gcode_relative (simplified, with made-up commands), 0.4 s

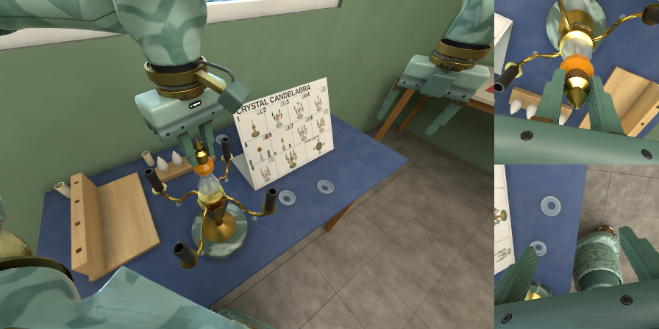R 608 -185 321, 0 0 -100, -29 -96 0, 87. L 338 189 333, 0 0 -100, -90 43 0, 25. Base. Head 21 48. Camera 152 29 562, 63 24 -74, 36 -93 0

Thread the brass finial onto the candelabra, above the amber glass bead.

T2 G91 G1 X-0.9 Y-0.4 Z0.0 A0.0 B0.0 C-47.9 S0.4
